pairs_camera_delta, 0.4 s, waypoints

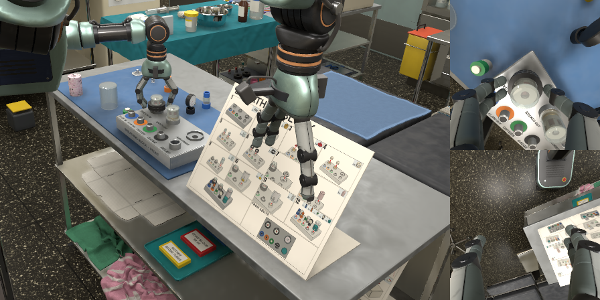R 88 17 712, -6 86 51, -34 -50 80, 126, tips 0 -75 146, 12 74 147, -12 74 147. L -216 -149 1515, -7 86 51, 100 4 6, 60, tips 0 39 146, 12 -38 146, -12 -38 146. Base. Camera 736, 6 -86 -51

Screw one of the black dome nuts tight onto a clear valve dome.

R: position x=+0 y=+0 z=+0 | L: position x=+1 y=+0 z=+0 rotation rx=+0.0 ry=-0.9 rz=-0.5 grip=-9 thumb thumb_x=+0 thumb_y=-5 thumb_z=+0 index index_x=+0 index_y=+5 index_z=+0 middle middle_x=+0 middle_y=+5 middle_z=+0 | base forward=+0 left=+0 turn_left=+0.0
